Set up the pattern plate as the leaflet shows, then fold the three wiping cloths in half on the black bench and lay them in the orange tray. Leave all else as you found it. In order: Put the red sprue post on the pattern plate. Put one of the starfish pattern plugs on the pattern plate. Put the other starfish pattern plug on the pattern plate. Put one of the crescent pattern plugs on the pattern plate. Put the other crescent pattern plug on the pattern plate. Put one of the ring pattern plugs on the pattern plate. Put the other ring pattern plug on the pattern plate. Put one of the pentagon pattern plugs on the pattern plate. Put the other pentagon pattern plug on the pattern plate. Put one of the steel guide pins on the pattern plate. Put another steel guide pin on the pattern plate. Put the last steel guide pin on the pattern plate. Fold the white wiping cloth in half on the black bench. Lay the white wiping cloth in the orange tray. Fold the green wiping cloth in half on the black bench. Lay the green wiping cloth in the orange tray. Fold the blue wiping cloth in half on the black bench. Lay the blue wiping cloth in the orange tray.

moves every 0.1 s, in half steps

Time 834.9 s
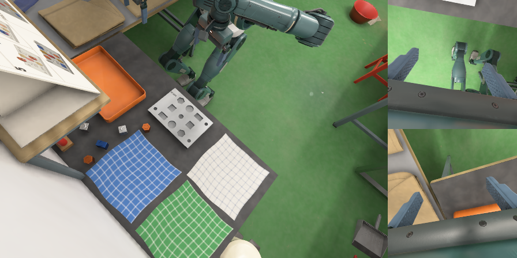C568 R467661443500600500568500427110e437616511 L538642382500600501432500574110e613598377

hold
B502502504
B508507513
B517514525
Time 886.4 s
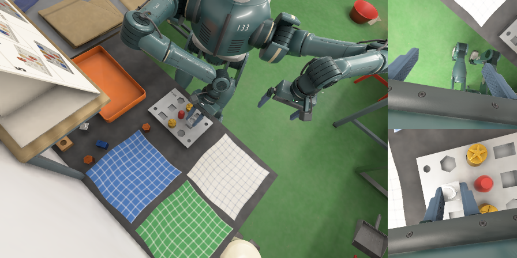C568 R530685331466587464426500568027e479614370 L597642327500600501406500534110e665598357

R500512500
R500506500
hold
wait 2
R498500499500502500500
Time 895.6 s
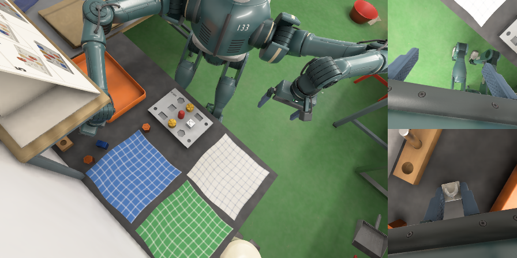C568 R427693322450586505510500600027e446625391 L597642327500600501406500534110e665598357

R500484500
R500470500
R502460501
R504454500500498500500
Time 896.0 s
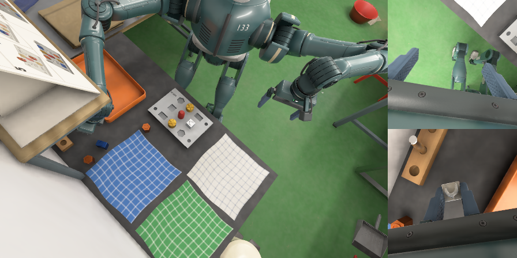C568 R428685322450586505510500600027e446623392 L597642327500600501406500534110e665598357

R511452501500494500500
R529464504500484500500
R547478509500472500500
R556488509500466500500e489480521
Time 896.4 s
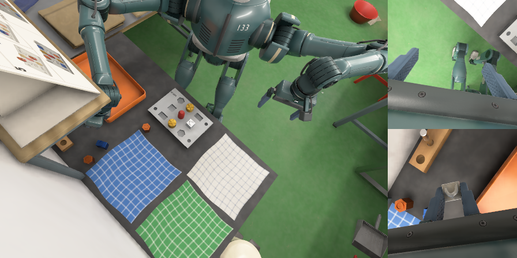C568 R435678323450586496494500600027e444618396 L597642327500600501406500534110e665598357

R561494509500466500500e493480519
R562496507500464500500
R556496509500464500500
R554498510501464498500
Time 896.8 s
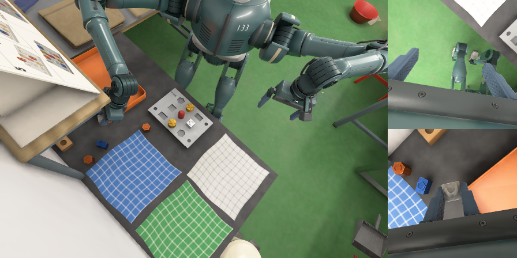C568 R448678325452586483466500594027e442615400 L597642327500600501406500534110e665598357

R551498510501464498500
R544498511500466500500
R541500512500464500500
R538502513500464500500
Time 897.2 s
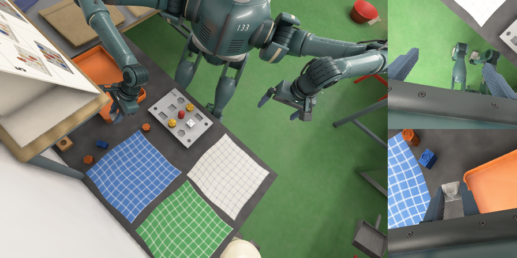C568 R458678328459586471442500581027e440615404 L597642327500600501406500534110e665598357

R538500513500464500500
R538500513500464500500
R537500512500464500500
R537500512500466500500e493494519
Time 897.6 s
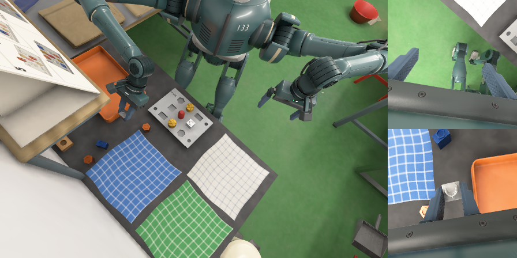C568 R467678331469586460422500562027e437615409 L597642327500600501406500534110e665598357

R537500515500466500500
R537500515502464501500
R537500512500464500500
R537500512501464498500
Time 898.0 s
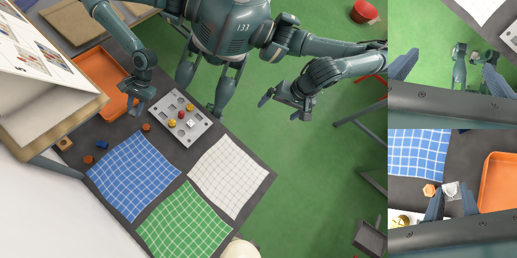C568 R475678334480586453408500539027e435615413 L597642327500600501406500534110e665598357

R537500515501464498500
R537500515500464500500
R537500515500464500500
R537500515500464500500e496498512
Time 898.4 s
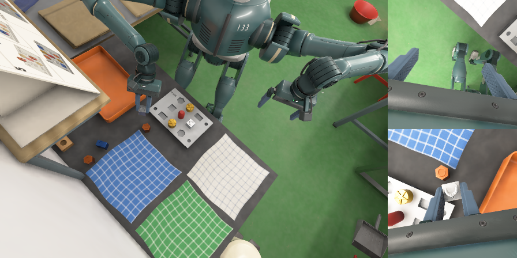C568 R484678337494586450401500511027e434617416 L597642327500600501406500534110e665598357

R537502515500464500500
R537500515500466500500
R538500513500466500500
R538500513500464500500
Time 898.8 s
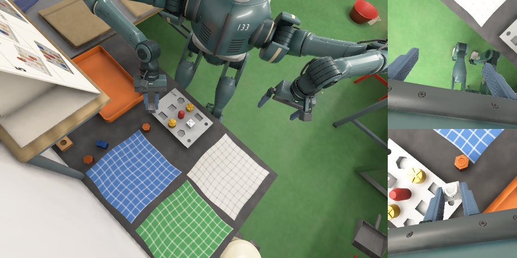C568 R492678340508586450401499484027e433617418 L597642327500600501406500534110e665598357

R537500515500464500500
R537500515501464498500
R537500515501464498500
R536500514500464500500e501498498
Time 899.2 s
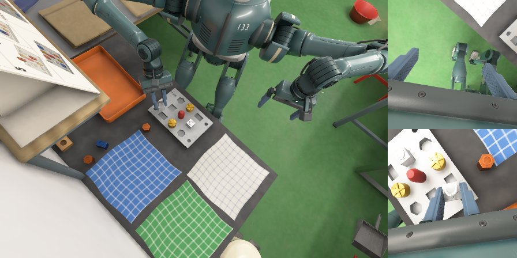C568 R500678344522587455410500457027e433618418 L597642327500600501406500534110e665598357

R537500515500464500500e503494495
R537500515500464500500
R537502515500464500500
R536510514500468500500
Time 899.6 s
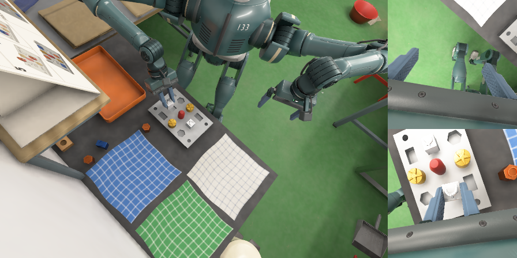C568 R509678347533587462425500434027e434618416 L597642327500600501406500534110e665598357

R529518513500472500500
R516524508500484500500
R504526502500494500500
R500522500
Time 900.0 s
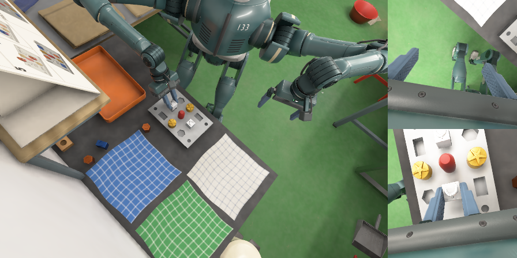C568 R512684349537587466432500427027e434620413 L597642327500600501406500534110e665598357

R500514500
hold
hold
R500500500
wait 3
R500502500
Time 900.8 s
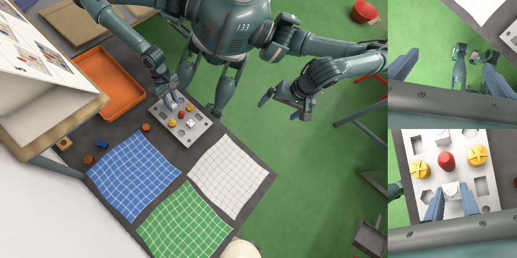C568 R512685349537587466432500427027e434621413 L597642327500600501406500534110e665598357

R499504502
R499504502
R499506502
R500506500
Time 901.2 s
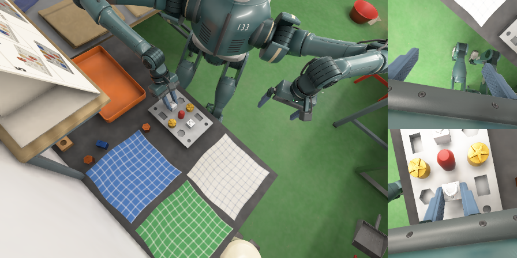C568 R512686349537587466432500427027e434621413 L597642327500600501406500534110e665598357

R500506500
R500506500
R500506500
hold
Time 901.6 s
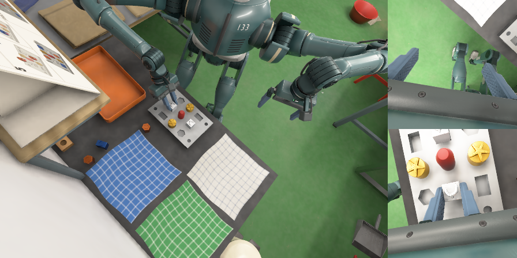C568 R512687349537587466432500427027e434622413 L597642327500600501406500534110e665598357

hold
R500502500
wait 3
R500502500
R500506500
R500510500e501496498
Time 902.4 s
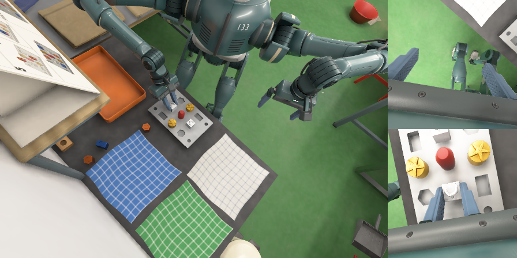C568 R512688349537586466432500427027e434622413 L597642327500600501406500534110e665598357

R500510500
R500510500
hold
R497508501
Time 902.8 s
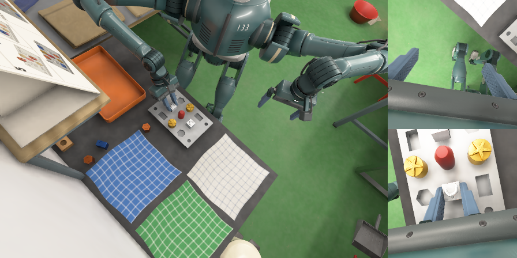C568 R512689349537586466432500427027e434622412 L597642327500600501406500534110e665598357

hold
hold
hold
R500504500
hold
R500506500
R499508502
R499510502
R499512502
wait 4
R499510502
R499508502503500499500
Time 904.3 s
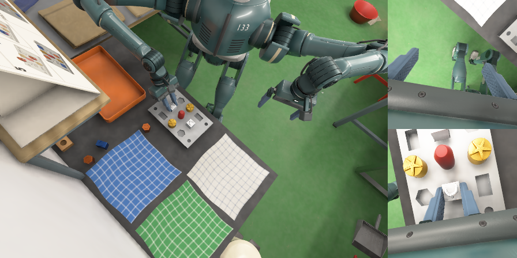C568 R512689349537586466432500427027e434622412 L597642327500600501406500534110e665598357

R499504502
R499502502
R499498502
hold
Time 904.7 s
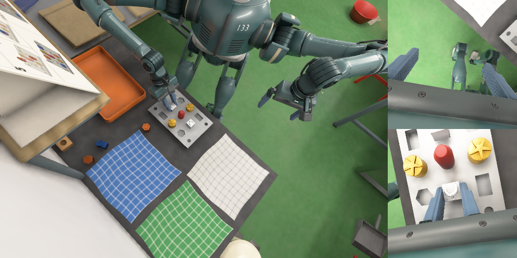C568 R511689349537587466432501427027e434622412 L597642327500600501406500534110e665598357

R500496500
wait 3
R500494500
hold
R500494500497500501500
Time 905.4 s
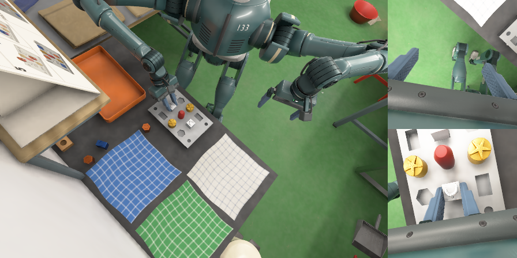C568 R511689349537587467432501427027e434622412 L597642327500600501406500534110e665598357

hold
hold
R500496500
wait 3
R500496500
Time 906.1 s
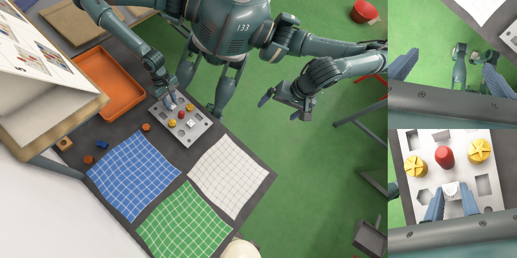C568 R511689349537587466432500427027e434622412 L597642327500600501406500534110e665598357

R500494500
R500490500
R499488502
R499486502
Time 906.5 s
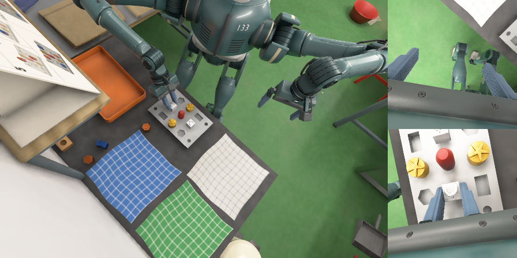C568 R511687349537586466432500427027e434621413 L597642327500600501406500534110e665598357

R499488502
R500494500
R500498500
R500498500
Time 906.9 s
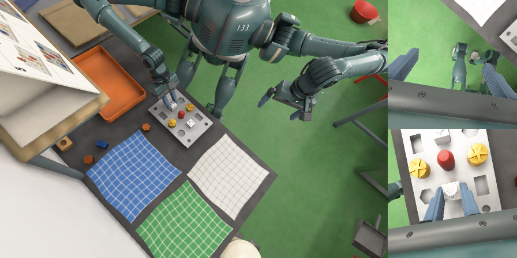C568 R511685349537587466432500427027e434621413 L597642327500600501406500534110e665598357

hold
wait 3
R502502501
R502504501
R502506501
